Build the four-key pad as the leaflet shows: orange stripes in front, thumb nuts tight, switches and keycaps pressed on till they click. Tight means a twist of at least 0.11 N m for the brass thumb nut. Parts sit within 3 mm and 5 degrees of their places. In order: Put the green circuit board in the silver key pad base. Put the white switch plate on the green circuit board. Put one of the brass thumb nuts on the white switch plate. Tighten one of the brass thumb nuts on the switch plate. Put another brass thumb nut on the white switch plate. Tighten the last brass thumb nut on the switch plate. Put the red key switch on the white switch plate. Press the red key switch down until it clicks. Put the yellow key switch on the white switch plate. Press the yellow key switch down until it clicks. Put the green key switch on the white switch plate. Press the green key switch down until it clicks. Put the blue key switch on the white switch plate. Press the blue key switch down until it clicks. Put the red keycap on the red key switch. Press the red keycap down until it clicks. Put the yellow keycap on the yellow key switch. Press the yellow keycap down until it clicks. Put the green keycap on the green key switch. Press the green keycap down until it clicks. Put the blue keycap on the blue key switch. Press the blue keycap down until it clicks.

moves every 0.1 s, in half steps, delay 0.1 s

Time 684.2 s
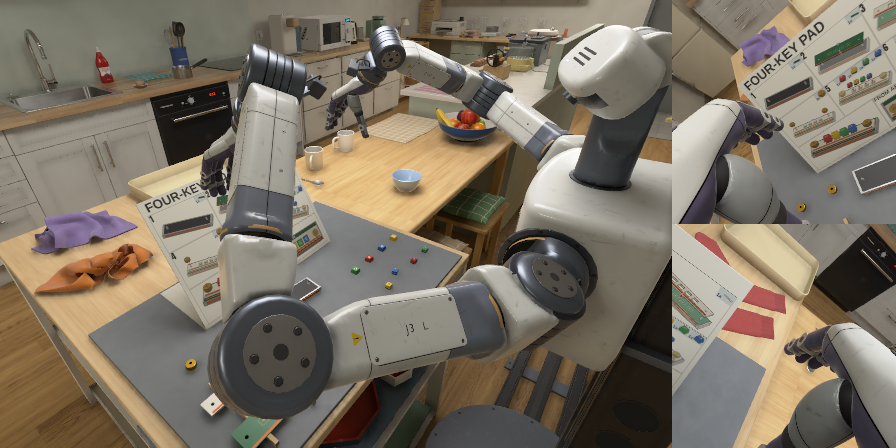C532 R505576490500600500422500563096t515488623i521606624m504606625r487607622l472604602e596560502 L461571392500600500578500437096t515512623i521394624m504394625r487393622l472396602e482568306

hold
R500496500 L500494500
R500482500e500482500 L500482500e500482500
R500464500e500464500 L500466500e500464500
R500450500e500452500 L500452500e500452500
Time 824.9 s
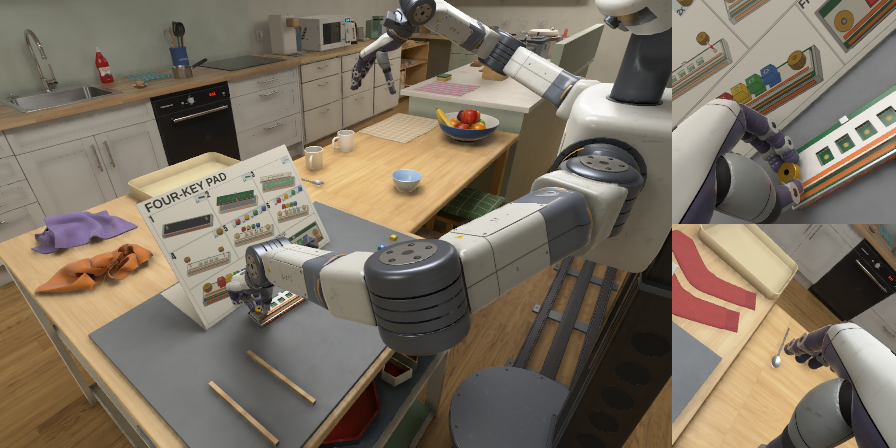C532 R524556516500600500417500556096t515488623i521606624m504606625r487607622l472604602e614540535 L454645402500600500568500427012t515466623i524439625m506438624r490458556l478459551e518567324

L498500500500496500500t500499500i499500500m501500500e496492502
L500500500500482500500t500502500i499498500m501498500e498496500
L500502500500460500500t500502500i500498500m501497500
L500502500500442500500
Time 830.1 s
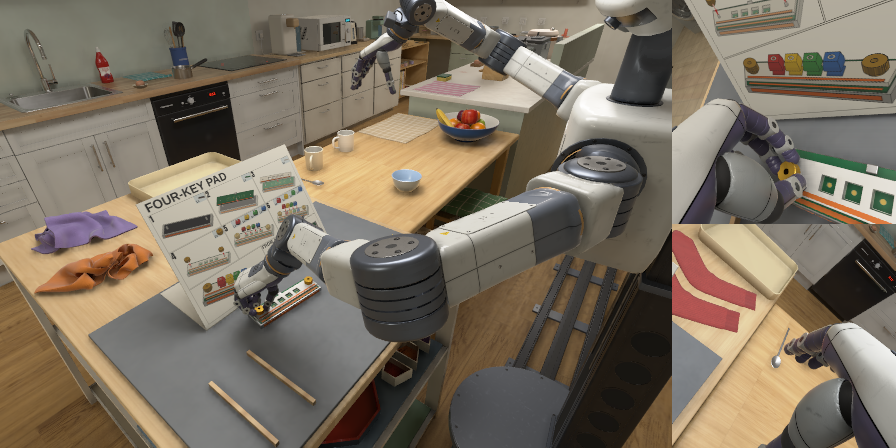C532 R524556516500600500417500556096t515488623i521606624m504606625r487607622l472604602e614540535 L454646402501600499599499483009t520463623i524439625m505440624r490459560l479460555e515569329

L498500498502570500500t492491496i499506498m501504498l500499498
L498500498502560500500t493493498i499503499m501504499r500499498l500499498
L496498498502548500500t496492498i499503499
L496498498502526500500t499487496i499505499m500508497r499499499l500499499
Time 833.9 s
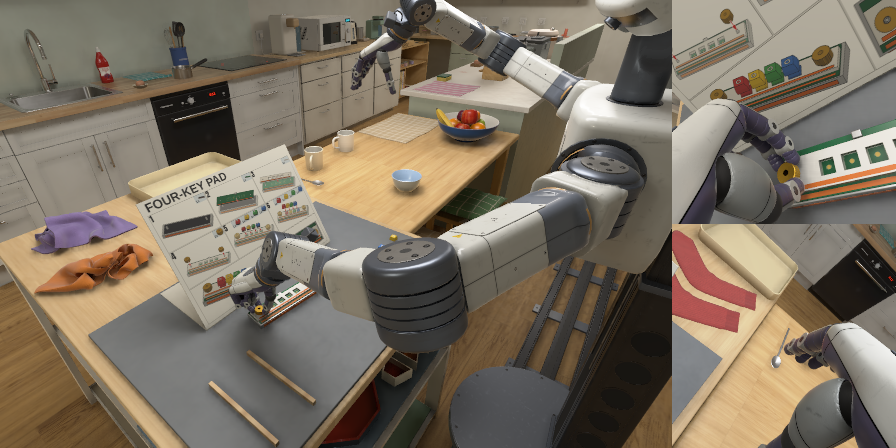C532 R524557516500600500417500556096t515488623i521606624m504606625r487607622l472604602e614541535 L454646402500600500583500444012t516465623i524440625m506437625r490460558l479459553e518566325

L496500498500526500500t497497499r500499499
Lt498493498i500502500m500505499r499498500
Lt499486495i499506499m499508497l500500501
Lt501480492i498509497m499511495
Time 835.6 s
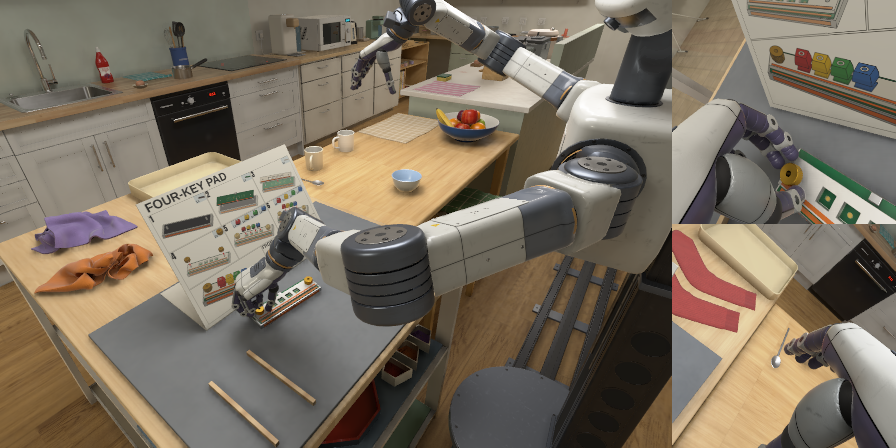C532 R524556516500600500417500556096t515488623i521606624m504606625r487607622l472604602e614540535 L454645402500600501595500530023t514472624i524435625m506434625r490460562l478460555e511568338

L500500502498388500500r500500502
L500500502498402498500t501496500i499503501m500504500r500501502l500499502
L504502502498444498500
L502502500500496498500i500504500m500504500
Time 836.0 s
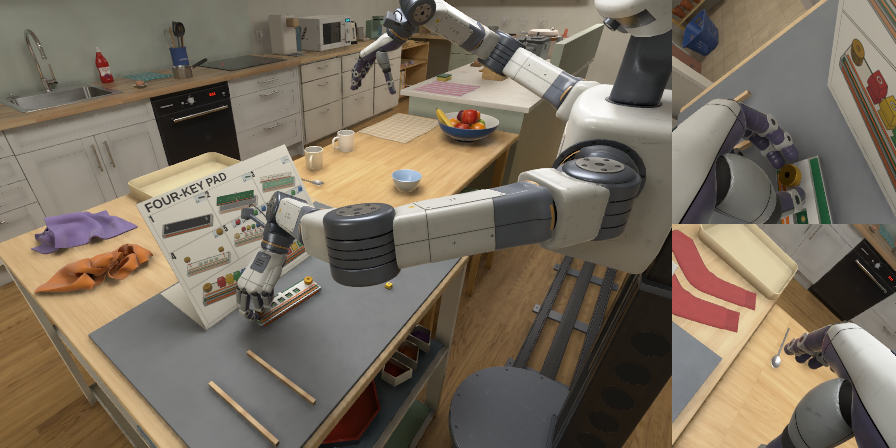C532 R524556516500600500417500556096t515488623i521606624m504606625r487607622l472604602e614540535 L453645402499600500548500588022t515472625i524435625m506434625r490460565l479461558e506572356

L502500498500548498500t501493498i500503499m500503499e506484462
L502500498500586500500t501485495i499506497m500506497r500500497l501499498
L502500498500604500500t501488496i499504498m500504498
L502500498500612500500t500488496i499505498m500505498l501499497e529484407
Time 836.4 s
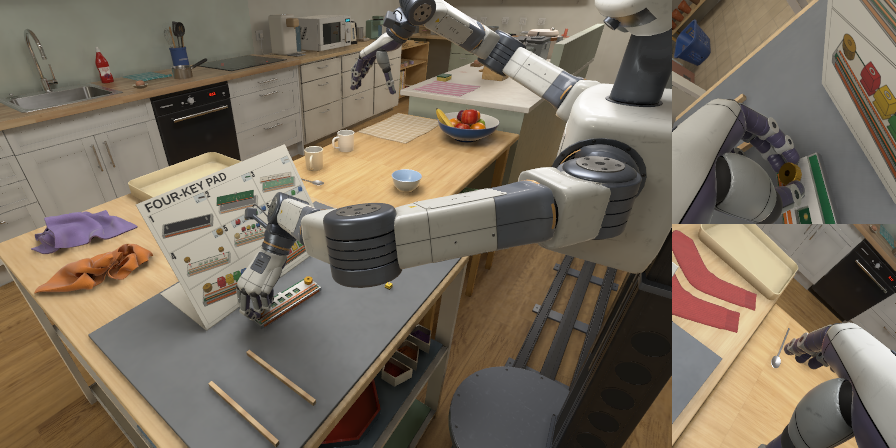C532 R524556516500600500417500556096t515488623i521606624m504606625r487607622l472604602e614540535 L454646402500600500567500574014t516467624i524438625m506438625r490460565l479461559e507570351

L500498498500612500500t500482494i499508498m499508497r500500497l500500498
L500498498502614500500t501476490i498511496m499511495l500500498
L500498496502612500500i498511496r500500497l500500498
L500500496502606500500t501478491r500499497l500499498e529484445
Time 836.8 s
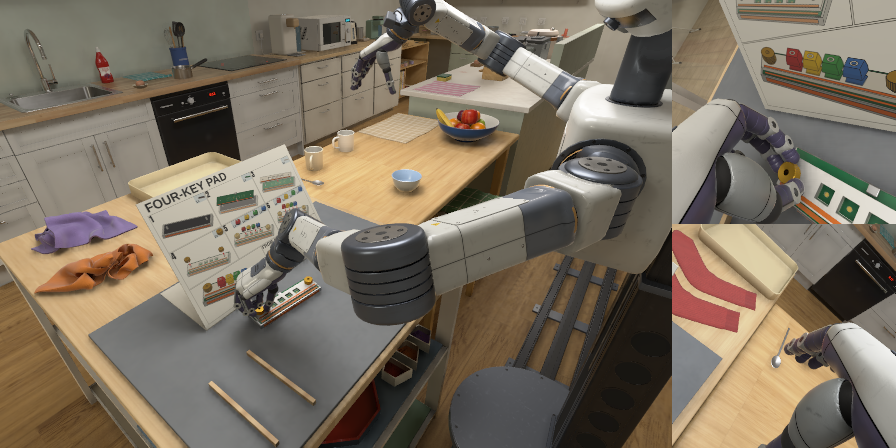C532 R524556516500600500417500556096t515488623i521606624m504606625r487607622l472604602e614540535 L454646402500600499600500505012t516465624i524439625m506438624r490460561l479460556e513568333

L498498498502588500500t500480493i498511497m500510496l500499498
L498498498502568500500t500481493i498510497r500499497l500499498
L498500498502558500500t499483493m500509496l500499498
L496498498502550500500t499487495i499507498m501507498r500499498l500499498
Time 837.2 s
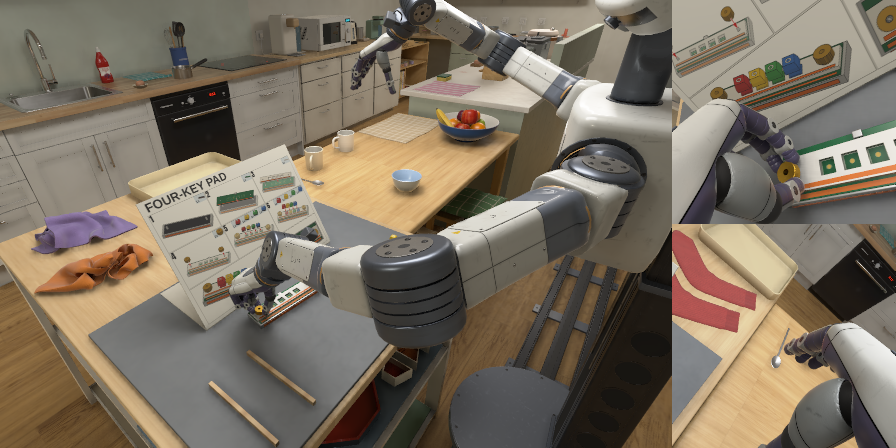C532 R524556516500600500417500556096t515488623i521606624m504606625r487607622l472604602e614540535 L454646402500600499583499445011t516465624i523439625m505438624r490459558l478459553e517565325

L496498500502530500500t498490497i499505499m501505499
L498498500t498491497r500499499
Lt498492498i499504499m500504499r500498499
Lt498493498i500503499m500503499
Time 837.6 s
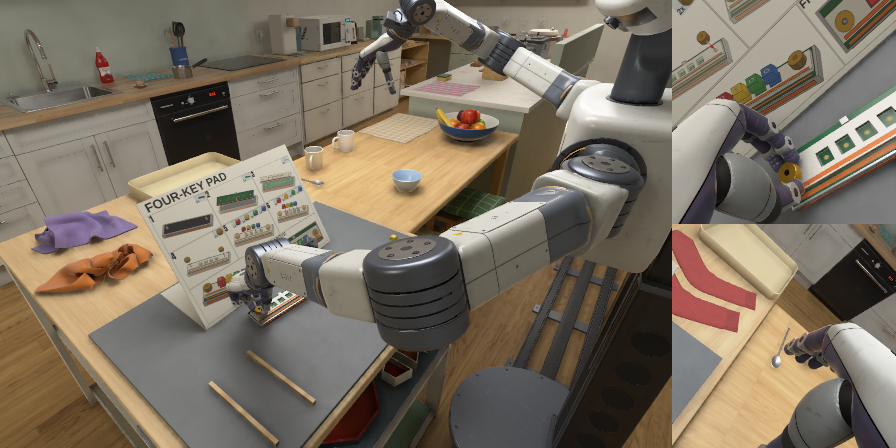C532 R524556516500600500417500556096t515488623i521606624m504606625r487607622l472604602e614540535 L454646402500600500568500427013t516466624i523439625m506438625r490458556l478458551e518566324

Lt498495499i500502499m500502499
L500500500500498500500t499497499i500501499m500501499r500501500
L500500500500494500500t501500500i499500500m500499500
L500500500498478500500t500502499i499497500m500498500
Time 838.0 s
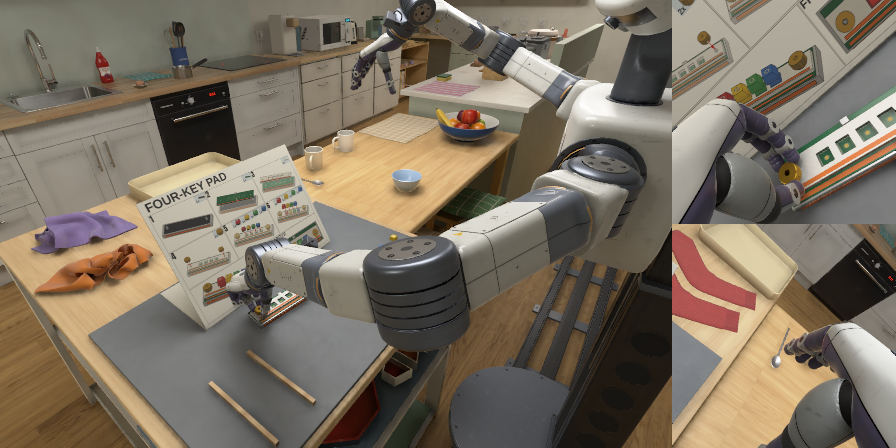C532 R524556516500600500417500556096t515488623i521606624m504606625r487607622l472604602e614540535 L454645402500600501569500427014t515467624i524438625m506438625r490457556l478458551e518566324

Re502500500 L500502500498458500500t500503499i500496500m500497500e500510500
L500500500500444500500t500503500i500497500
L500500500500434500500
L500500502500418500500r500501502l500501501
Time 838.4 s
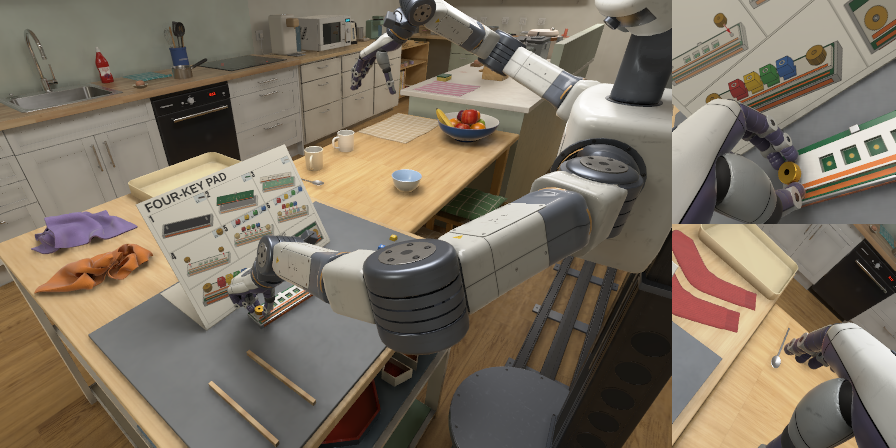C532 R524556516500600500417500556096t515488623i521606624m504606625r487607622l472604602e614540535 L454646401500600500584499446020t515470623i524435625m506435625r490458556l478458551e518567324

L502502504500406502500t500501500r500501504l501502505
L500500504500396502500l500501503e467504561
L500500504500390500500r500501506l501501505
L498500504498388500500l501501504
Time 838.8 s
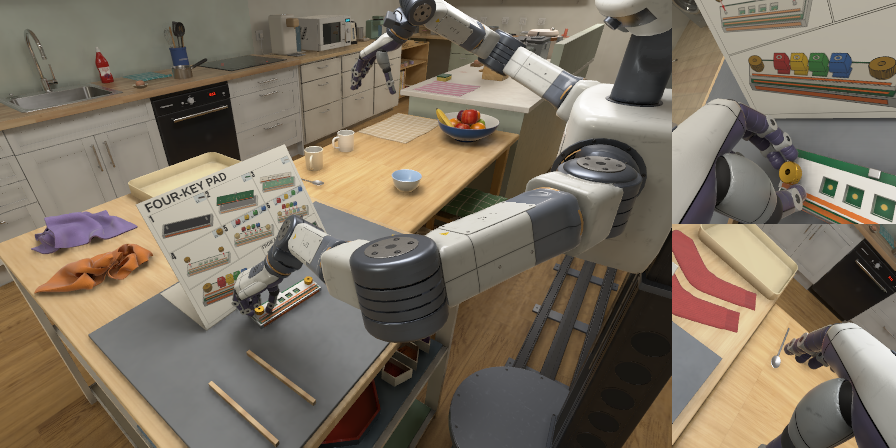C532 R524556516500600500417500556096t515488623i521606624m504606625r487607622l472604602e614540535 L454646402500600501600500507022t516471624i523434625m506434625r490459559l478460555e513569332

L500502504498386498500t500501500r500500504
L500502502498386498500r500500502l500501502e470516603
L502500502498394498500t500496500i500505500m500504500r500500502l500500502
L502500502498434498500t500496500l500500501
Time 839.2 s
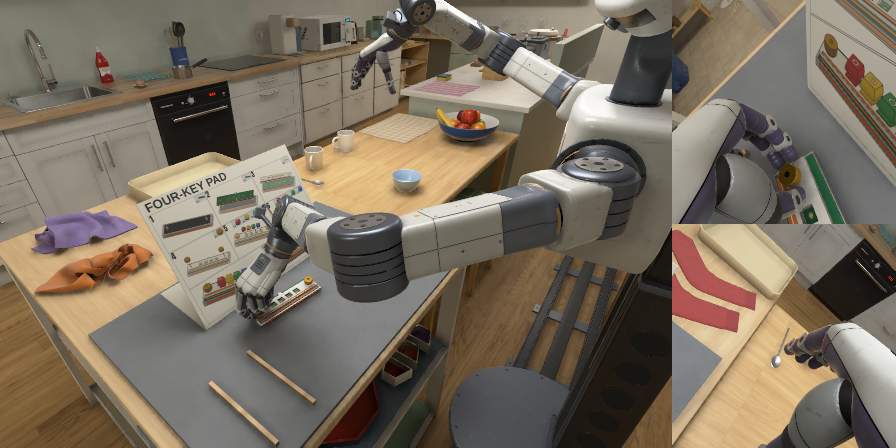C532 R524556516500600500417500556096t515488623i521606624m504606625r487607622l472604602e614540535 L453646402499600501565500576023t515472624i523434625m506434625r490460564l479461558e507572351

L504502500498484498500
L502500498500540498500t500497499i500501499m500502499
L502500498500582500500t501486495i499507497m499507496r500500498l500500498e511480437
L502500498500604500500t502475490i498512495m499513494r500500497l501500497
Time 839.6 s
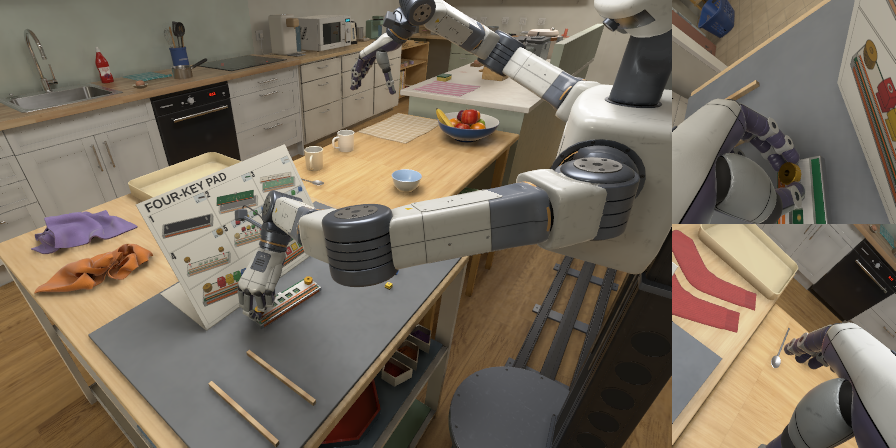C532 R524556516500600500417500556096t515488623i521606624m504606625r487607622l472604602e614540535 L454646402500600500551500586016t516468624i524438625m506437625r490460566l479461560e506573355

L502500498500612500500t503470487i498514495m499514494
L500500498500614500500t503468485i497516494m500515493r500500497l501499497
L500498498502612500500r500500497e538484412
L500498496502610500500t502470486i497516494l500500498
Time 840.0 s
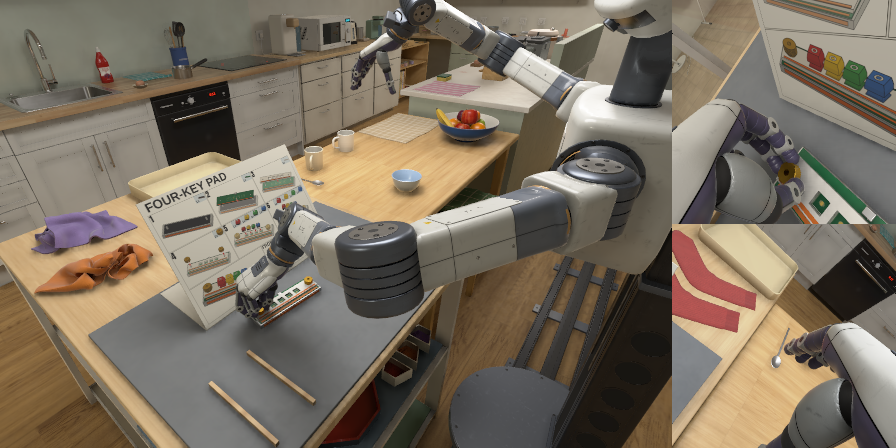C532 R524556516500600500417500556096t515488623i521606624m504606625r487607622l472604602e614540535 L454646402500600499596500528011t517465623i523439624m506440624r490460562l479461556e511570337

L500500498502606500500t500475489i499514495m499512495r500500497l500500498
L500500498500592500500t499480493i499511497m499509497l500500498e521486462
L500500498502574500500t498485495i499509498m499507498r500499497l500499498
L500500498502564500500t498489496i499507498m500506498l500499498
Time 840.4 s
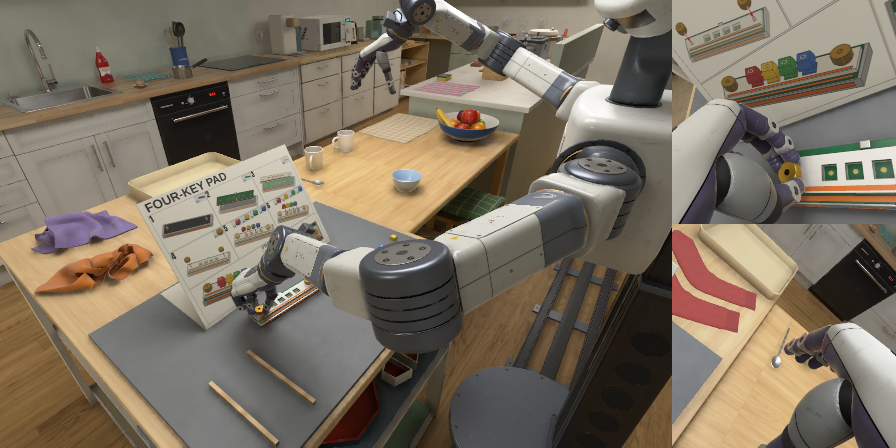C532 R524556516500600500417500556096t515488623i521606624m504606625r487607622l472604602e614540535 L454646402500600499590500457011t517465623i524439625m506439625r491460559l479460554e517567326

L498500498502554500500t498493497i499505498m500505498
L498500498500534500500t498496499i499503499m500503499r499499499
Lt499496499i499502499l500499499
Lt499491497i499505498m500505498r499498499
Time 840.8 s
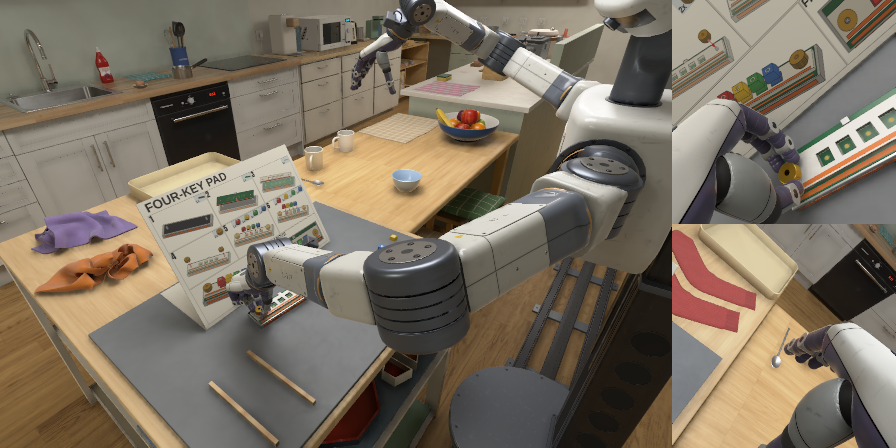C532 R524556516500600500417500556096t515488623i521606624m504606625r487607622l472604602e614540535 L454646402500600500569500427013t516467623i524439625m506438625r490459557l479459552e518566324

Lt500487496i499507498m500507498
hold
Lt500494499i499503500m500503499
L500498500500496500500t500501500i500499500m500499500r500501500
L500498500500492500500t500503500i500497500m500497500
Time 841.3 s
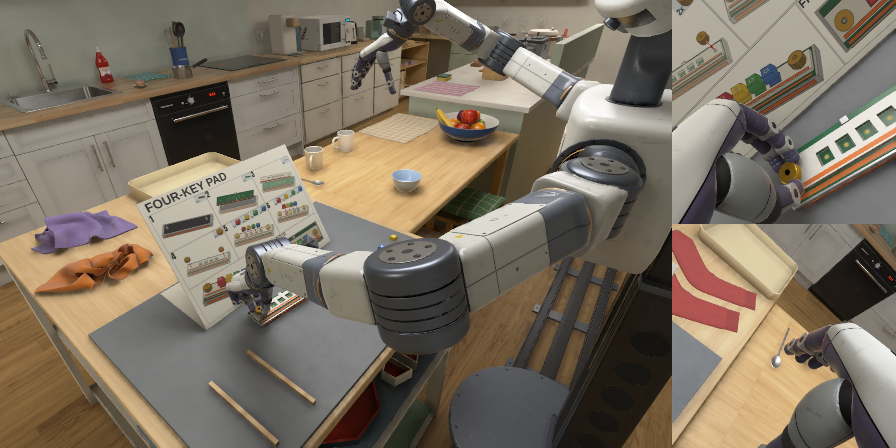C532 R524556516500600500417500556096t515488623i521606624m504606625r487607622l472604602e614540535 L454645401500600500568500427013t516467624i524438625m506438625r490457556l478458551e518566324

L500500500500486500500t500504500i500496500m500496500
L500500500500472500500i500497500
Re500498500 L502500502500454500500t500502500i500499500r500500501l500501501e500514500
L502500504500440500500t500502500i500499500m500499500r500502503l500502504e500528504
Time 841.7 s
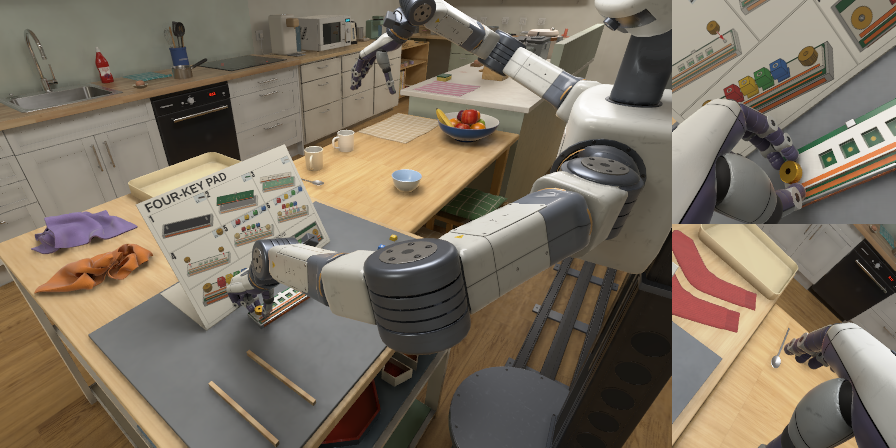C532 R524556516500600500417500556096t515488623i521606624m504606625r487607622l472604602e614540535 L454645401500600500578500438021t516470624i524434625m506434626r490458556l478458551e518566324

L500500502500428500500r500501506l500501503
L498500502500414500500t499502501r500501504l501501505
L498498502500400500500r500500503
L500500504500394502500r500500502l500500503
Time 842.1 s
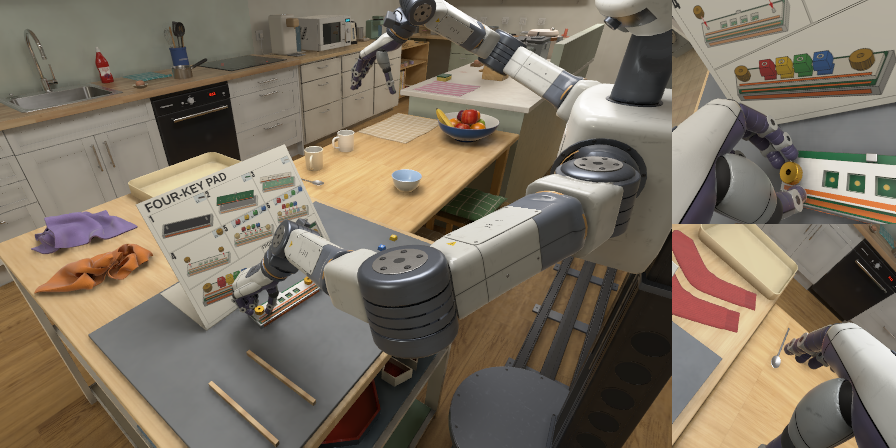C532 R524556516500600500417500556096t515488623i521606624m504606625r487607622l472604602e614540535 L454645402500600500599500488024t515472624i524434625m506434626r490460561l478460556e516571327

L500498504500406502500r500500502l500500502
L502500502498446500500r500500502l500500502
Lr500500502
Lr500500502
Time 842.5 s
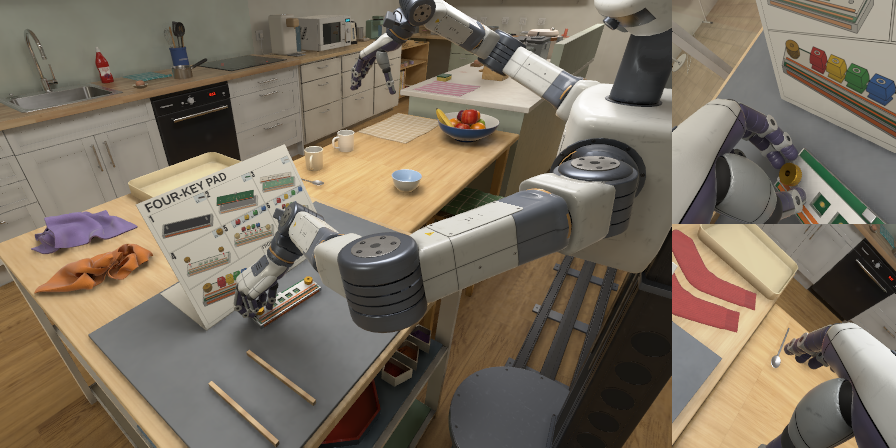C532 R524557516500600500417500556096t515488623i521606624m504606625r487607622l472604602e614540535 L454645402500600500592500539024t515473625i524434625m506434626r490460564l478460558e511574338

L500500500500500500500t500494500i500505500m500506500r500500502l501501501
hold
Lt500494500i500505500m500506500
Lt500498499i500501499m500501499
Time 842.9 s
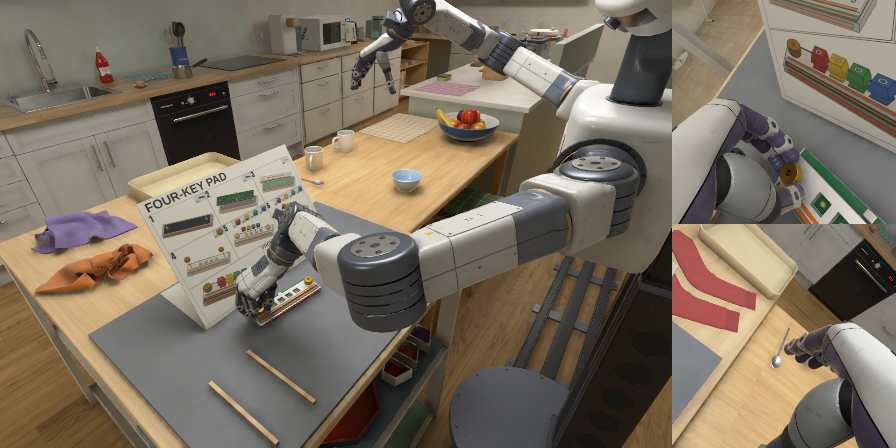C532 R524556516500600500417500556096t515488623i521606624m504606625r487607622l472604602e614540535 L454645402500600500592500539016t515469625i524437626m506438626r490460566l479461560e511574338

Lt501491497i499503499m500504498r500500498l500500498
Lt502484494i499507497m500508496r500500497
L500500500500516500500t502480493i498509497m499510496l501500497
L500500500500558500500m499510495r500500497
L500500498500594500500t502481493i498509497m499510495r500500497l501499497
L500498496500606500500t502483494m500509496e534480433
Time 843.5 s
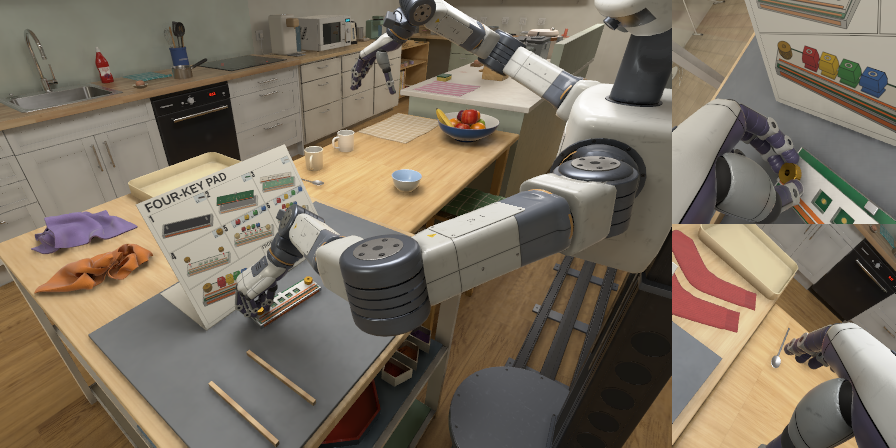C532 R524556516500600500417500556096t515488623i521606624m504606625r487607622l472604602e614540535 L454646402500600500597500523012t515466624i523439625m506439625r490460563l479461557e512573335

L500498498500600500500t501482494r500500497l500500498
L500500500502586500500t500481493i499510497l500500498
L500500498502572500500r500499497l500500498
L500498498502564500500l500499498e505488491
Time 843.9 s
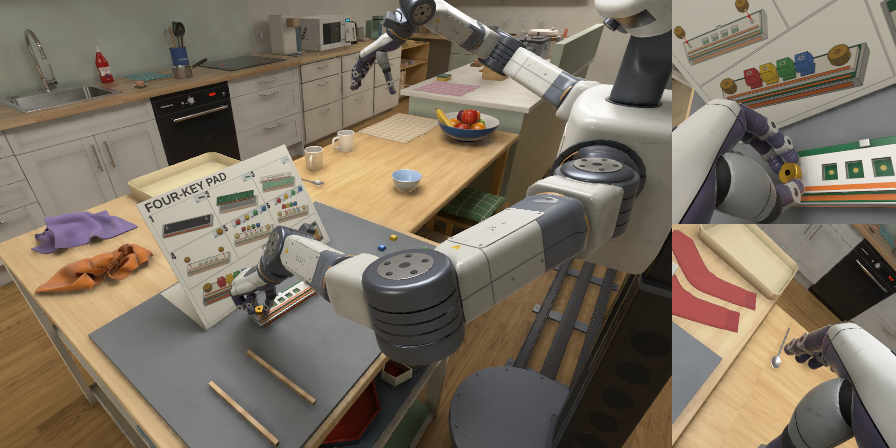C532 R524556516500600500417500556096t515488623i521606624m504606625r487607622l472604602e614540535 L454646402500600499589500455012t516466624i523439625m506439625r490460560l479461554e518570324

L498498500500554500500
L498498500500528500500
L500498500500510500500m500509496r500499499l500499499
Lt500484494i499508497
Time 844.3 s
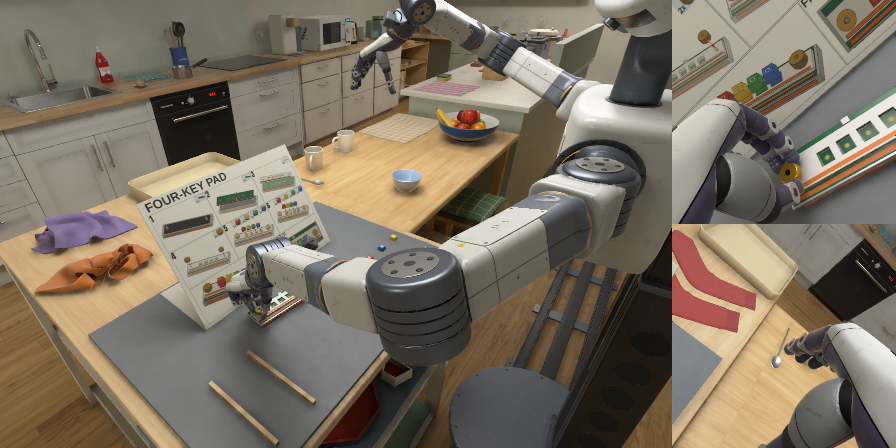C532 R524556516500600500417500556096t515488623i521606624m504606625r487607622l472604602e614540535 L454645401500600500569500427012t516466624i524439625m506439625r490459558l479460552e519569323

Lt499488496i499507498m500506498l500499499
Lr499499499
Li499506498
L500500500500498500500t500493498i499504499m500504499r500499500
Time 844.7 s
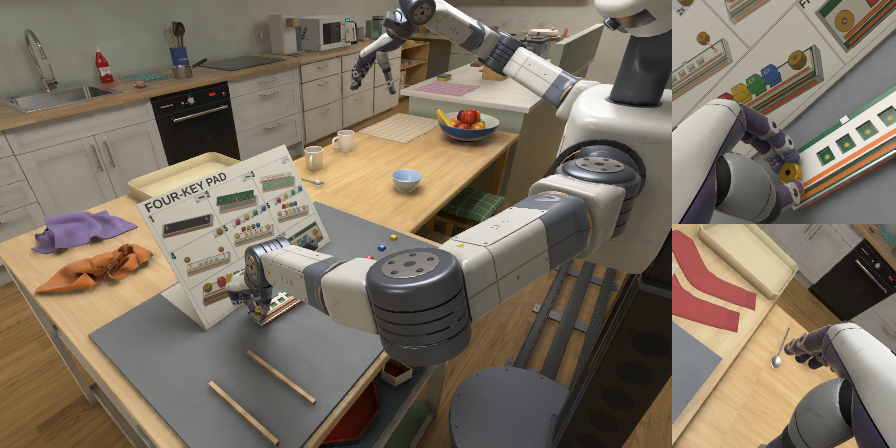C532 R524556516500600500417500556096t515488623i521606624m504606625r487607622l472604602e614540535 L454645401500600500568500427012t515466624i524439625m506439625r490458557l478458551e519569323

L500500500500496500500t500499500i500501500m500501500r501500500
L500500500500494500500t500502500i500498500m500498500
L500500500500488500500t500504500i500496500m500496500r500501500
L502500500500476500500i500496499m500496499
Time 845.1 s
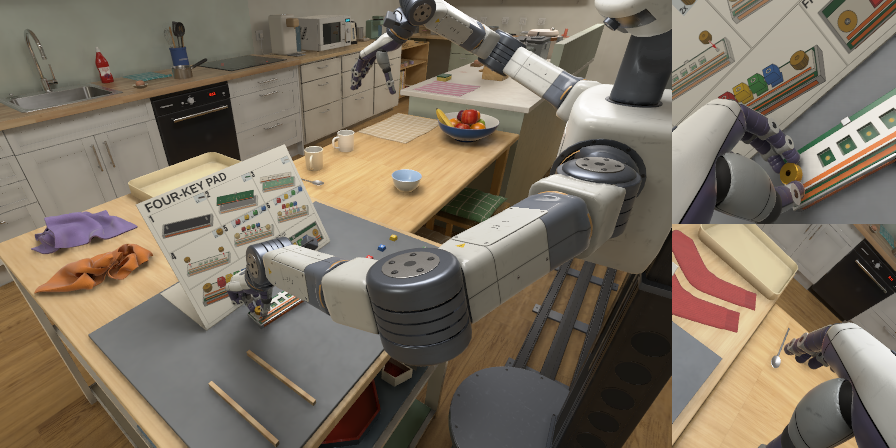C532 R524556516500600500417500556096t515488623i521606624m504606625r487607622l472604602e614540535 L454645402500600500570500428015t515468624i524438625m506438626r491458556l478458551e519569323

L502500500500456500500i500497500e502516500
L502500502500438500500t500502500r500501504l500501503e500528504
L500502500500424500500t500502500m500499500e494534513
L500500502500410500500l500502506
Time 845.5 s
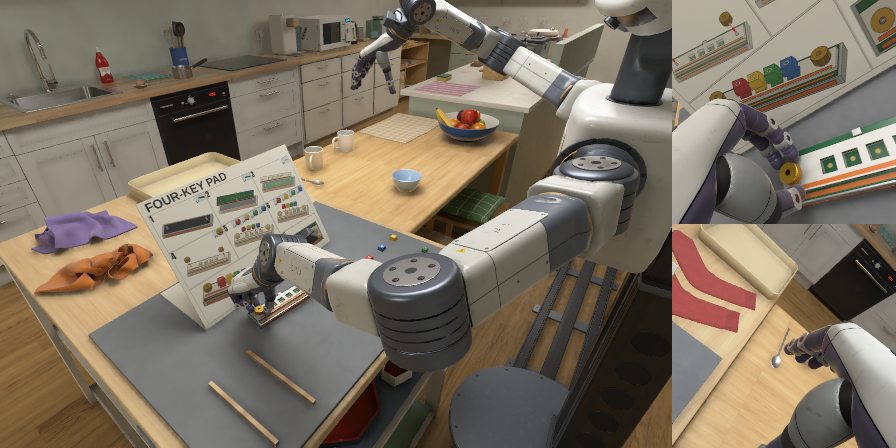C532 R524556516500600500417500556096t515488623i521606624m504606625r487607622l472604602e614540535 L454645402500600500587500451022t515471624i524434625m506434625r490459557l478459552e519572323

L500500504500398500500r500500505
L500500504498394500500t500501500l500500503
L500500504498408500500i500499500r500500504l501500502
L500500502498446500500
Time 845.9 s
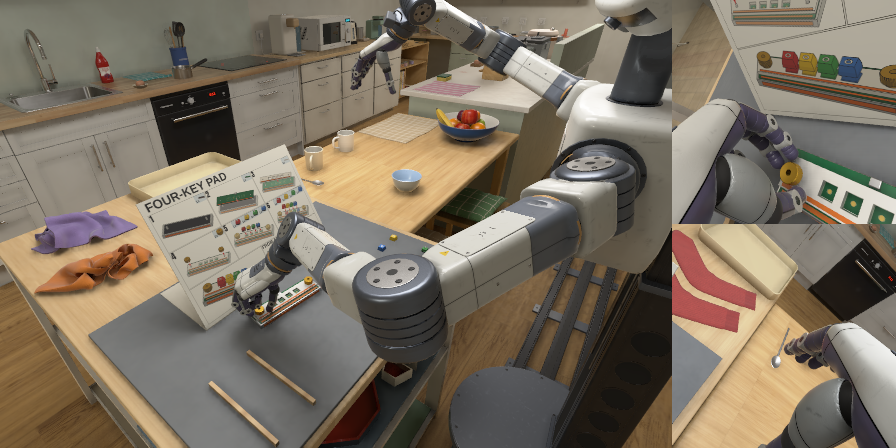C532 R524556516500600500417500556096t515488623i521606624m504606625r487607622l472604602e614540535 L454645402500600501599500516024t515472624i524434625m506434625r491460563l478461557e514577332

Lr500500502
Ll500500501
L502500500500500500500t500496500i500504500m500504500
hold
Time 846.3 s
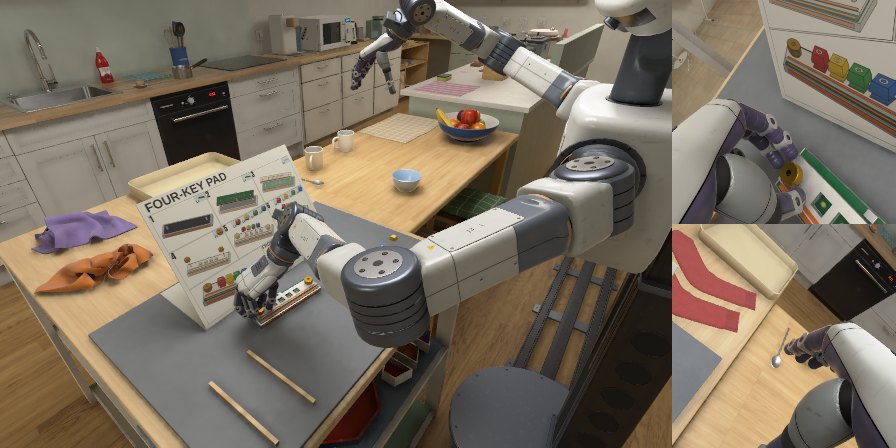C532 R524556516500600500417500556096t515488623i521606624m504606625r487607622l472604602e614540535 L454645402500600500592500539025t515473624i524433625m506434625r491460566l479461559e512579337

Lt500496500i500504500m500504500
Lt500496500i500504500m500504500
L500500500i500504500m500499500
Lt500497499i499501499m500501499
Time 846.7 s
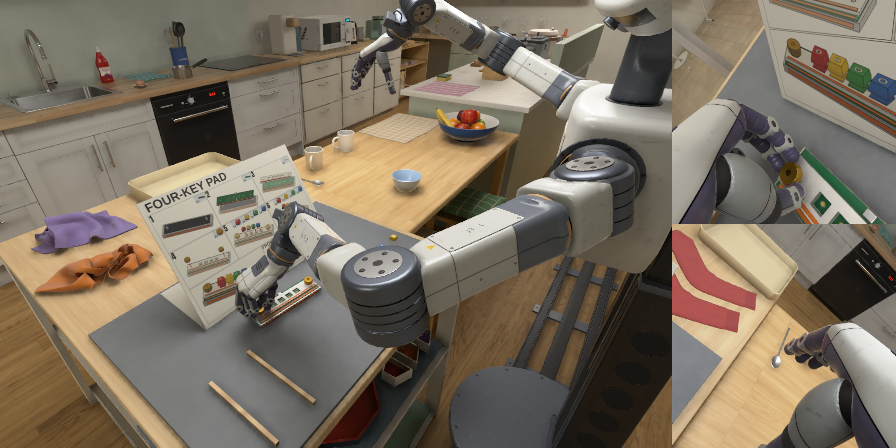C532 R524556516500600500417500556096t515488623i521606624m504606625r487607622l472604602e614540535 L454645402500600500592500539016t515469624i524437625m506437625r491460566l479460559e512579337

Lt501492497i499503498m500504498r499500497l500500498
hold
L500500500500516500500t501491498i499505499l501500497
L500500500500558500500t501490497i499506499m500505498r500500497e517482458
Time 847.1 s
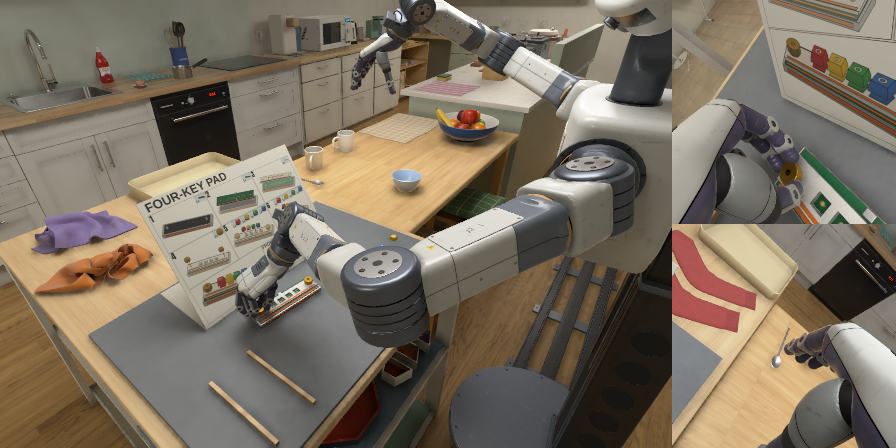C532 R524556516500600500417500556096t515488623i521606624m504606625r487607622l472604602e614540535 L454645402500600500592500538014t515467623i524438624m506438625r490460564l478460558e512579337

L500500498500594500500t501488496l501499498
L500500498500610500500t501487496i499506498m500506498r500500497l501499498
L500500498500608500500t501485494i499508497m500507497r500500497l500500498e531474445
L500500498502590500500t500483494i498509497m500508497l500500498
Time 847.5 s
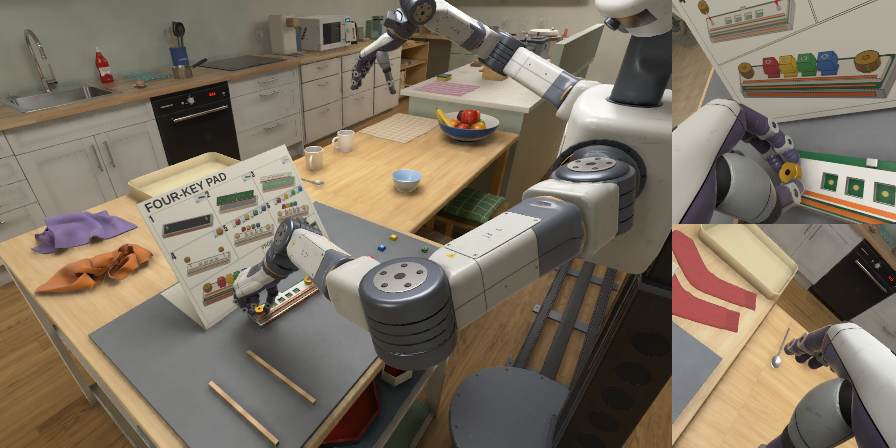C532 R524556516500600500417500556096t515488623i521606624m504606625r487607622l472604602e614540535 L454645402500600499597500476012t516466623i524438625m506438624r490460561l479460555e517576327

L500500500502576500500r500499497l500500498
L500500500502566500500t500484494l500499498
L498498500502546500500i499509497r500499498l500499498
L498498500500522500500
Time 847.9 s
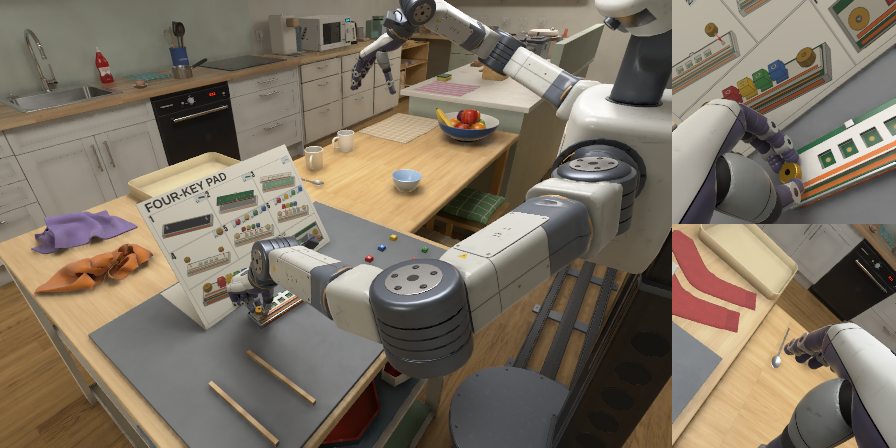C532 R524556516500600500417500556096t515488623i521606624m504606625r487607622l472604602e614540535 L454645401500600500572500431012t517466623i523438625m506439624r490459558l478459552e519573322

Lt499484494r500499499l500499499
hold
hold
Lt497484494r500499499
hold
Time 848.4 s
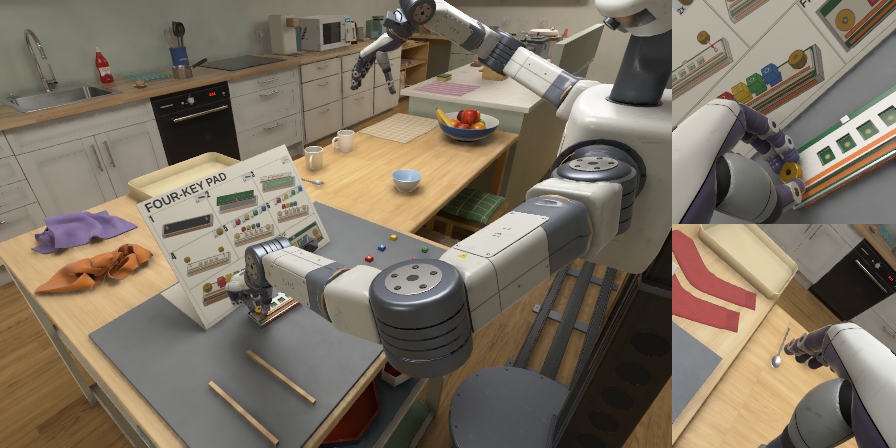C532 R524556516500600500417500556096t515488623i521606624m504606625r487607622l472604602e614540535 L454645401500600500568500427012t517466623i524438625m506439624r490458557l478458551e519573323

L500498502
hold
hold
L500498502502498500500t498489496i499506498m500504498
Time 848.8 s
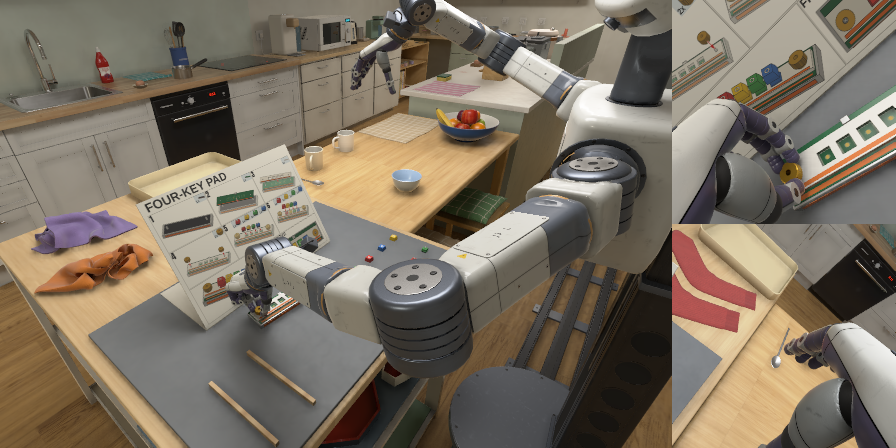C532 R524556516500600500417500556096t515488623i521606624m504606625r487607622l472604602e614540535 L454645401500600500568500427012t517466623i524439625m506439624r490457556l478458551e519573323

L500498502502496500500t500497500i500501500m500501500
L500498502500490500500t500501500i500498500m500498500
L500498502498482500500t500503500i500496500m500496500
L502500500498462500500
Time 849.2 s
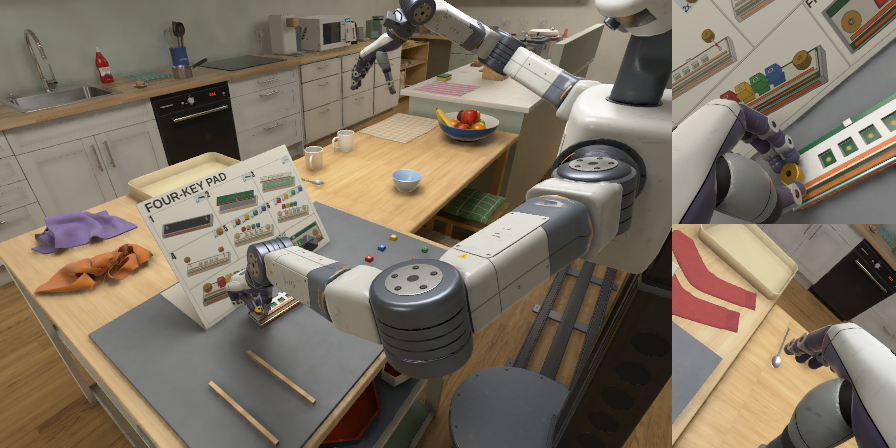C532 R524556516500600500417500556096t515488623i521606624m504606625r487607622l472604602e614540535 L454645402500600500572500431015t517468624i524438625m506438625r490457556l478458551e519573322

L502502500500442500500i500498500e502524502
L502502500500426500500t500501500r500500501e499540510
L500502500500410500500t499502500i500499500m500499500r500502503l500500503
L498500502500398500500m500498501r500502506l501502505
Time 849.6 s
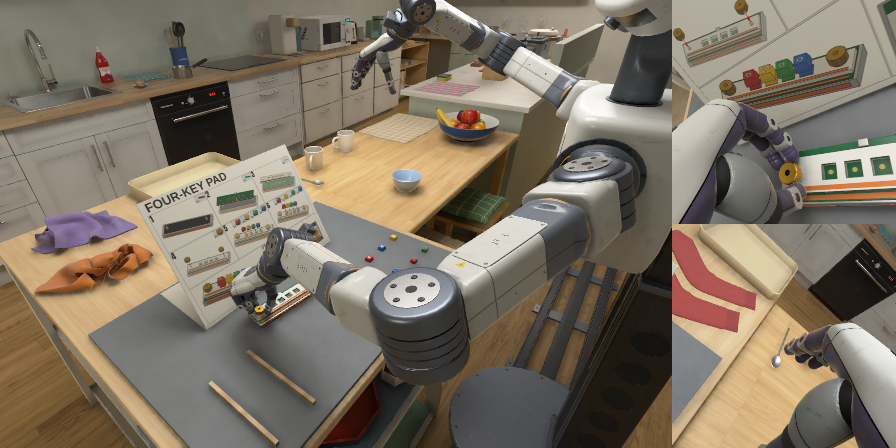C532 R524556516500600500417500556096t515488623i521606624m504606625r487607622l472604602e614540535 L454645402500600500594500467020t516470624i524435625m506435624r490457556l478458551e519577323

L500498504500394500500t499502501l500501503
L500500502498402500500l501503504
L500500502498436500500t500501500r500500502
Lt500501500i500499501r500500502l501501503
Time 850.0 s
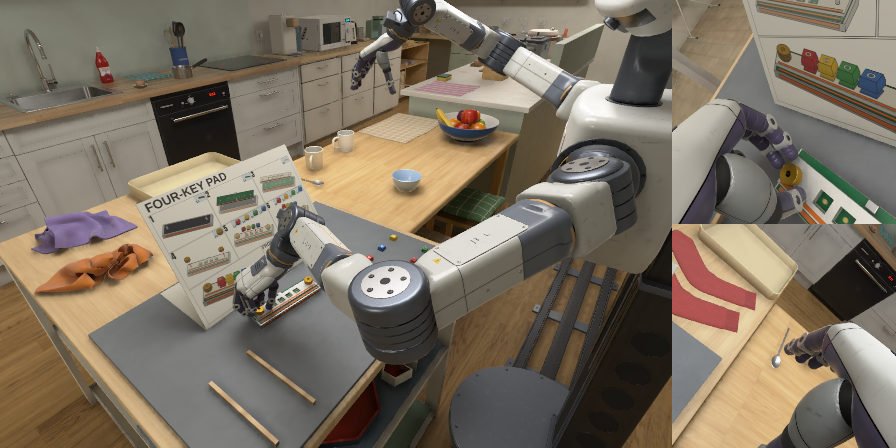C532 R524556516500600500417500556096t515488623i521606624m504606625r487607622l472604602e614540535 L454645402500600501594500535024t515472625i524434625m506434625r490459562l479461556e514583334

Lr500500502l500500502
Lt500496500i500504500m500505500r500500503l500500502
Li500506500
Lt500495500i500506500m500505500
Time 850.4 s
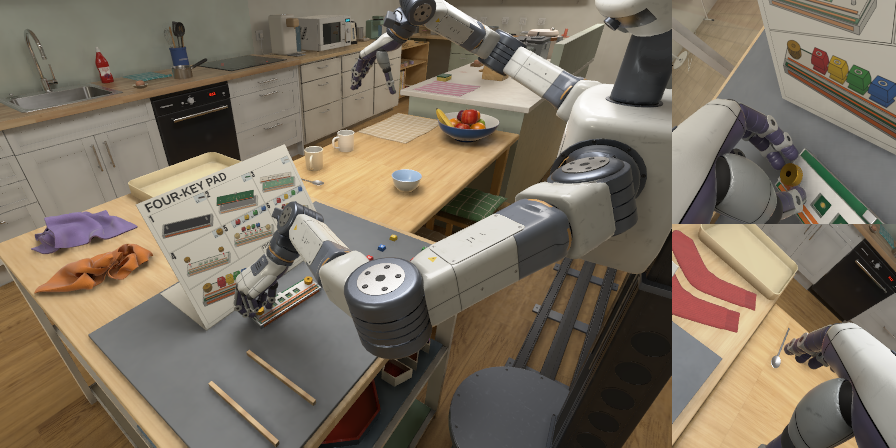C532 R524556516500600500417500556096t515488623i521606624m504606625r487607622l472604602e614540535 L454645402500600500592500539021t515471624i524435625m506436625r490460565l479461559e513584337

Lt500496500i500504500m500501500
Lt499500500i500501500m500501500
Lt500492497i499504498m500505497r500500499l500499499
Lt501484494i498508497m500509496r500500497l501500497
Lt501487496i499507498m500508497
L502500500500510500500r500500497l501499497
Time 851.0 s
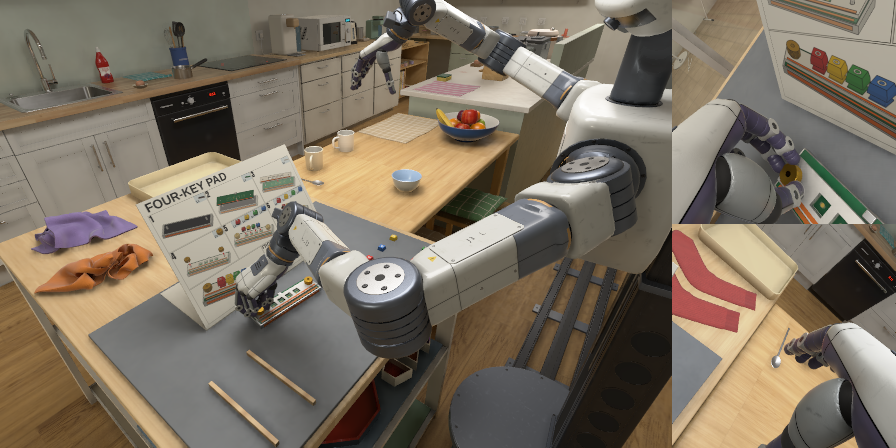C532 R524556516500600500417500556096t515488623i521606624m504606625r487607622l472604602e614540535 L454645402500600500592500539013t515467624i524440625m506438625r490460565l479461558e513584337

L500500498500550500500r500500497l501500497e515482461
L500500498500590500500
L502500498500612500500t501488496r500500497l500500498
L502502498502610500500t499485495i498508497m500507497r500500497l500500498e531470441
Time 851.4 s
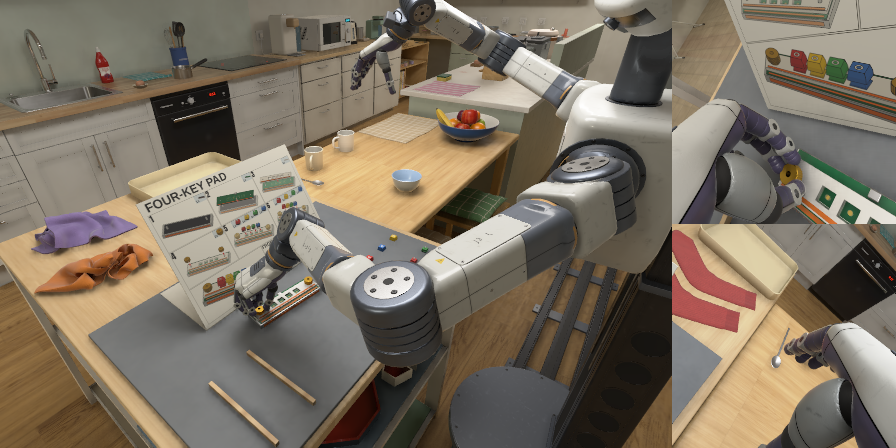C532 R524556516500600500417500556096t515488623i521606624m504606625r487607622l472604602e614540535 L454645402500600500600500508012t517467624i524440625m506440625r491460561l480461555e516581331

L500500500502596500500t498484494i498509496
L500500500502582500500t497483494i498511496m500509496r499499498l500499498
L500500500502570500500t495485495i498510497m500508497r499499498
L500500500502548500500t495484495
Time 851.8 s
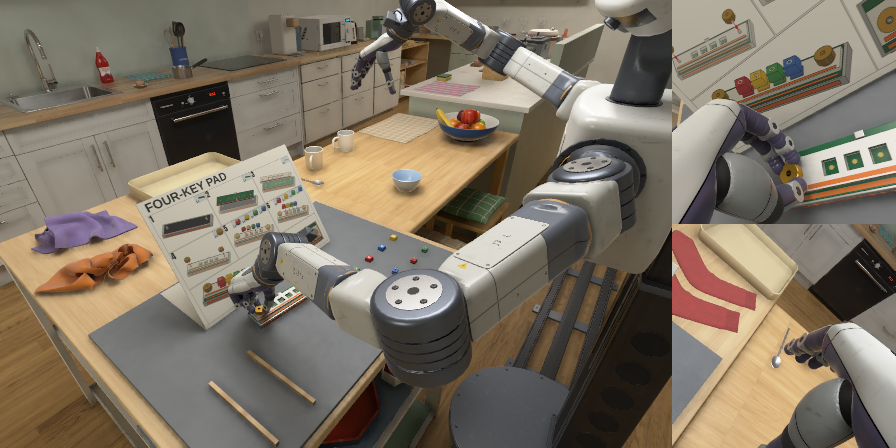C532 R524556516500600500417500556096t515488623i521606624m504606625r487607622l472604602e614540535 L454645402500600499582500443011t520466623i524440625m506440625r490460558l479461553e520576322

Lt494483494i498510497r500499499l500499499
Lm500508496
Lt493483493i498508497r500499499l500499499
hold
